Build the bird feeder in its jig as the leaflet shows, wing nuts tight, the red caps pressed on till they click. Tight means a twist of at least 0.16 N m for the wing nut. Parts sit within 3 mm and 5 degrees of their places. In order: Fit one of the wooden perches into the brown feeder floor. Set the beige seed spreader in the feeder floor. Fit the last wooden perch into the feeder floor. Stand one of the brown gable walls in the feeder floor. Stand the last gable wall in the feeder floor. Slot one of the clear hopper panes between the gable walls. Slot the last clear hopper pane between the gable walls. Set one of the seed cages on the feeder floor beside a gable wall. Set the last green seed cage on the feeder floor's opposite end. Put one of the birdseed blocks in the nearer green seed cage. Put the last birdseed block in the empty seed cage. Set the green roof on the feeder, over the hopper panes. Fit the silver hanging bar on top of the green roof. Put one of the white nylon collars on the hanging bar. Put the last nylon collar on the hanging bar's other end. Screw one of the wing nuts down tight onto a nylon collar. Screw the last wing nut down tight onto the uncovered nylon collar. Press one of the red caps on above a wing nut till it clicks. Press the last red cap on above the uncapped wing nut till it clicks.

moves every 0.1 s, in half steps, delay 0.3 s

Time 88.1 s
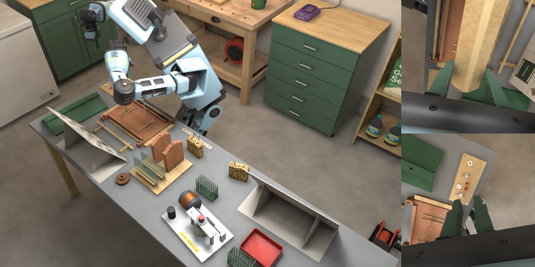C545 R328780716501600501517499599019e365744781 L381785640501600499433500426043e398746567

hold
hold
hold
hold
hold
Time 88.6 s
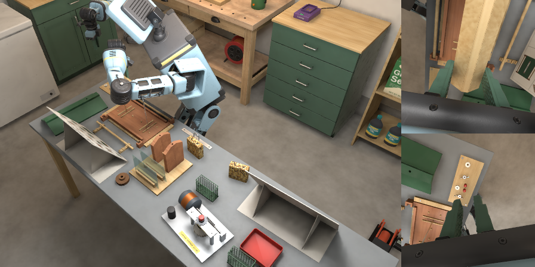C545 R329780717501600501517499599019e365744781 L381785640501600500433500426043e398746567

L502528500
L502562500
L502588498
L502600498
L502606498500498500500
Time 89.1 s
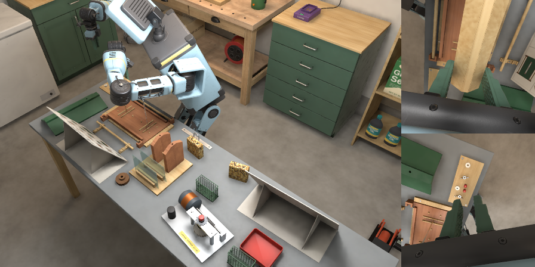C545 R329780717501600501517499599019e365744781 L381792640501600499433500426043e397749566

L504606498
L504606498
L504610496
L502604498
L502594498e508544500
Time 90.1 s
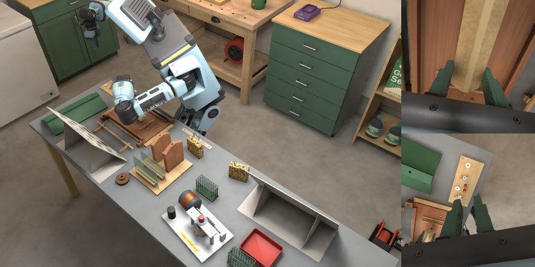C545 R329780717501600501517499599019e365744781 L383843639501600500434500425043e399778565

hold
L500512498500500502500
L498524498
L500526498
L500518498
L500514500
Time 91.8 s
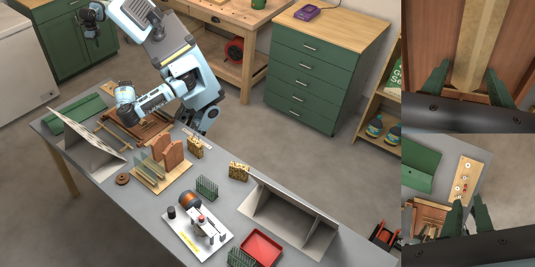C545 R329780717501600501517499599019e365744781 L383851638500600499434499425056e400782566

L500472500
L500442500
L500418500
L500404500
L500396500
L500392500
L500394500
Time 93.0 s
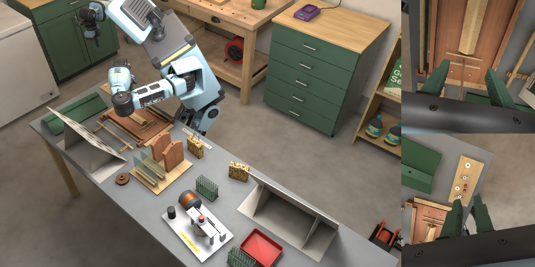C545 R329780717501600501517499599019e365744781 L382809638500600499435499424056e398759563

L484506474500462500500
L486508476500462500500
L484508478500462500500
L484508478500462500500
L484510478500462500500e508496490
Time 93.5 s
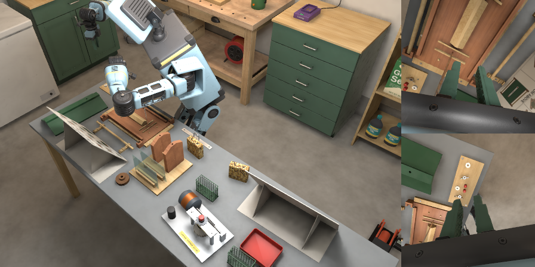C545 R329780717501600501517499599019e365744781 L379806631500600499464499407025e401758558

L484510480500462500500
L482510482500462500500
L482512482500462500500
L482512484500462500500
L482510486500462500500
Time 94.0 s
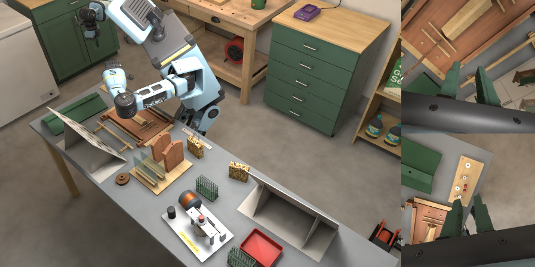C545 R329780717501600501517499599019e365744781 L374808626500600499500499400025e404758555

L480510486500462500500
L480510486500464500500
L480512486500464500500
L478512488500462500500
L478510490500462500500
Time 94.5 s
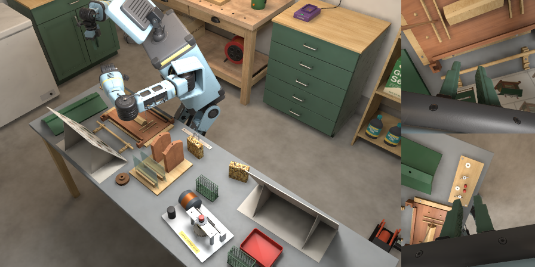C545 R329780717501600501517499599019e365744781 L369811621500600499536499407025e404760554

L478510490500462502500
L478512490500462502500
L478514490500462500500
L478518492500462500500
L478520494500462500500
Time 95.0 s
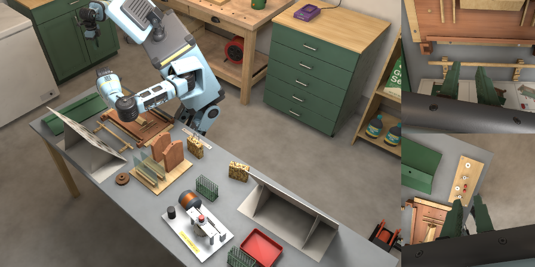C545 R329780717501600501517499599019e364744781 L363814618500600499567499426025e404762554

L476522496500464500500
L476524496500464500500e494506510
L476524496500462500500
L474522498500462502500
L474526500500462500500
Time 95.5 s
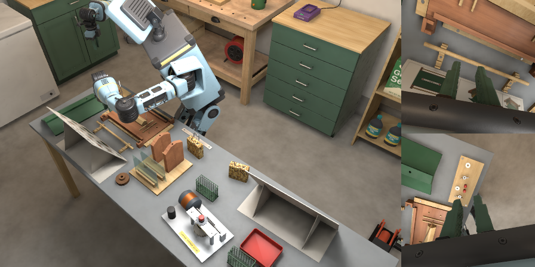C545 R329780717501600501517499599019e365744781 L356820616501600499590499457025e403765556

L474524500500462500500
L474526500500462500500
L474526500500462502500
L472528500500462502500
L472528504500464500500
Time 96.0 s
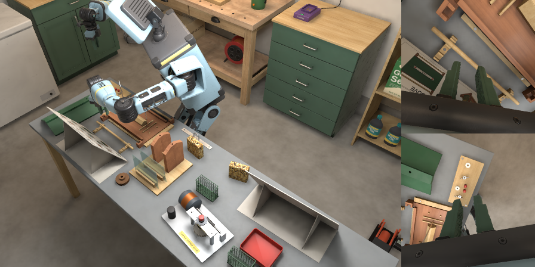C545 R329780717501600501517499599019e365743781 L349827616501600499600499493025e401768561

L472530506500464500500
L472530504500464502500
L476526504500468502500
L482520504500474500500
L488512502500486500500
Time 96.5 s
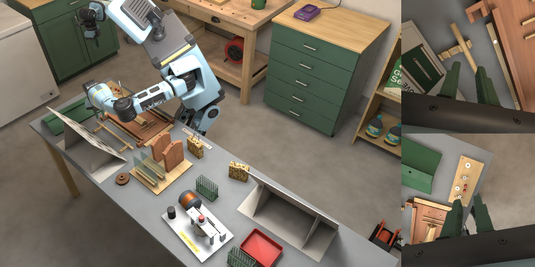C545 R329780717501600501517499599019e365743781 L342834617501600499597499525025e398773566

L496504500
hold
hold
B500500501
B499496509
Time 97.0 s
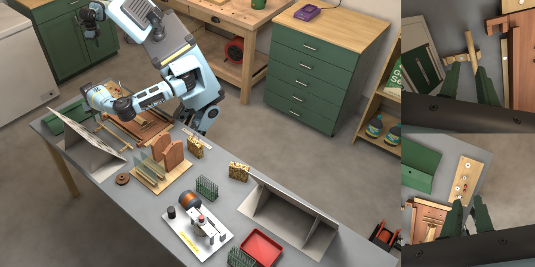C545 R329780717501600501517499599019e365743781 L339838617501600499592499539025e397775569

B497489522
B495482538
B493476551
B492471561
L500500500500498500500 B492469567
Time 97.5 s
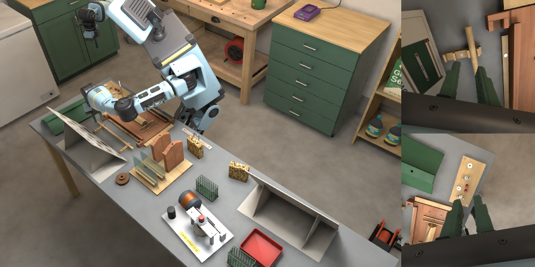C545 R326780713501600501513499599019e357743780 L341838614501600499590500543025e403775569

B492468570
B493469567
B493472561
B494476551
B496482538
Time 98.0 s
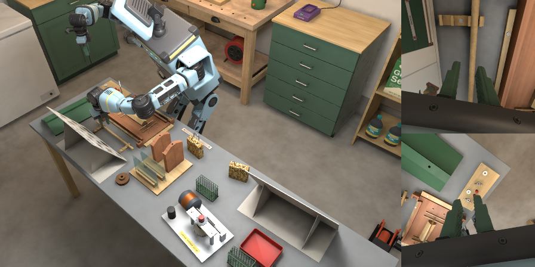C545 R316780697500600501488499599019e329743768 L354838604501600500576500565025e426775575

B497490523
hold
hold
hold
hold
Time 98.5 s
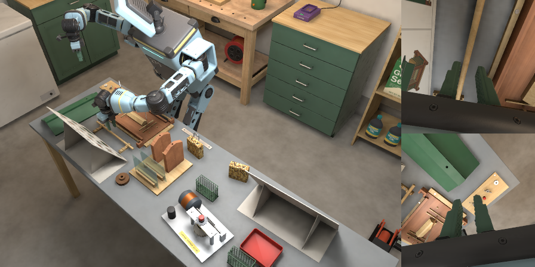C545 R311780686500600501474499596019e317743759 L363838600501600500566500575025e436775581

L498500502
hold
hold
L500514498
L500528498
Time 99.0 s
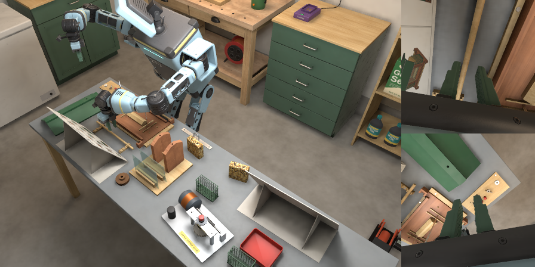C545 R312780686500600501474499597019e317743759 L363838600501600500566500575025e436775580

L500530498
L500522498
hold
L500504500
L500500500
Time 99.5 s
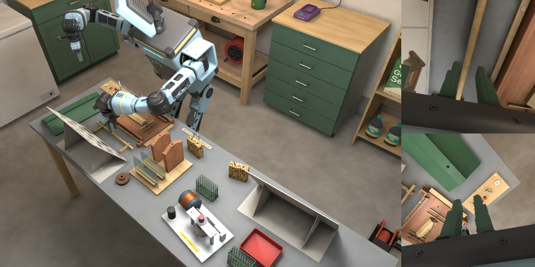C545 R312780686500600501474499597019e317743759 L363843599501600500566500575025e436778581

hold
L500504500
L500520498
L500538498
L500540500
L500532500
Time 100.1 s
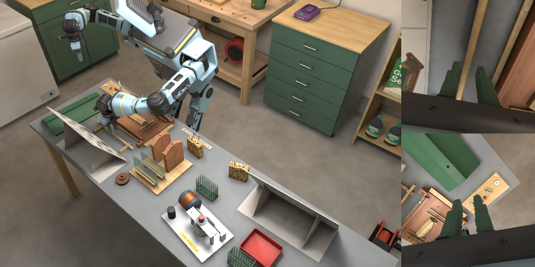C545 R312780686500600501474499597019e317743760 L363845599501600500566500575025e436779582

L502518500
hold
hold
L500500500500500500475
hold
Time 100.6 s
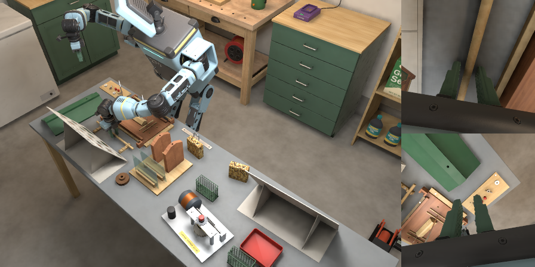C545 R312780686500600501474499597019e317743759 L363853599501600500566500575025e436782583

hold
hold
hold
hold
L500478500
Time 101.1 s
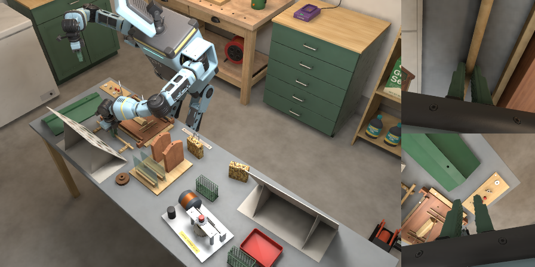C545 R312780686500600501474499597019e317743759 L363853599501600500566500575010e436782583

L500456500
L506434506
L518430518
L534458536
L543498548
L532526534
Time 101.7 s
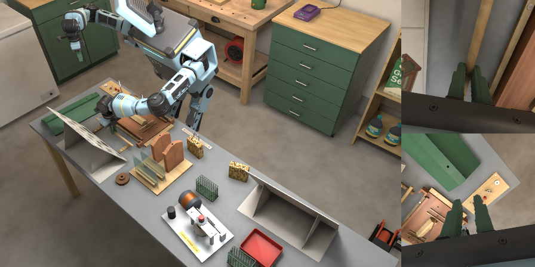C545 R312780686500600501474499597019e317743760 L364842600501600500566500575010e438776580

L512534512
L502524502
hold
hold
hold
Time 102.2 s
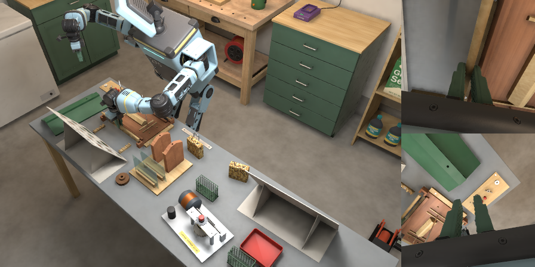C545 R312780686500600501474499597019e317743759 L371844608501600500566499575010e441779578

L498510500
L498520500
L500520500
L500516500
L500514500
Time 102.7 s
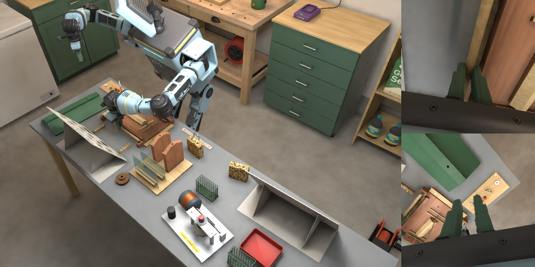C545 R312780686500600501474499597019e317743760 L371846608501600500566499575010e440780579

L500512500
L500514500
L500514500
L500508500
hold
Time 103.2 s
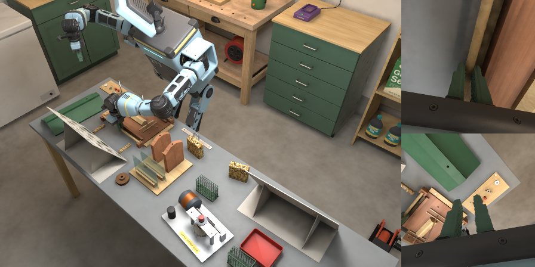C545 R312780686500600501474499597019e317743759 L371850608501600500566499575010e440782580

hold
L500502500500500500510
L500502500500500500508
hold
hold
hold
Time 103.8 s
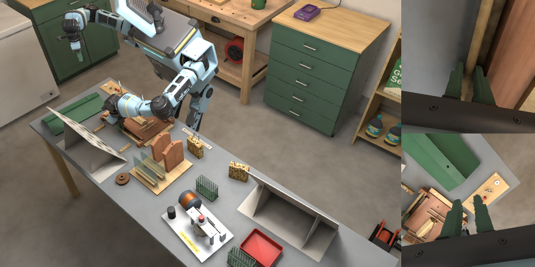C545 R312780686500600501474499597019e317743759 L371851608501600500566499575018e440783580

hold
L500478500
L500454500
L504432496500496502500
L516424490500490500523
L534434478500478500500
L550454469500468500500
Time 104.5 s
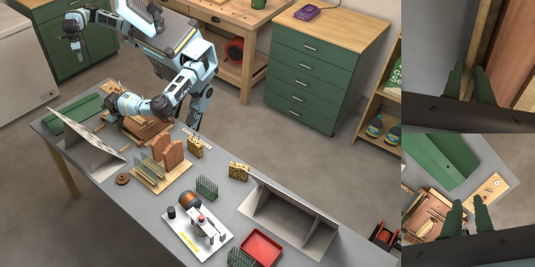C545 R312780686500600501474499597019e317743760 L371845608501600500566500575018e441778578

L558464463500464500500
L560468463502462498500
L560468463502462498500
L560470463500462500500e562478475
L560470463500462500500
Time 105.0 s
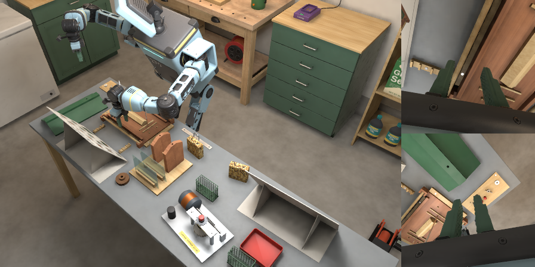C545 R312780686500600501474499597019e317743760 L383830600500600500545500590041e455772569

L560470463500462498500
L560468463500462498500
L560468463500464500500
L562470463500464500500
L562470463500462498500
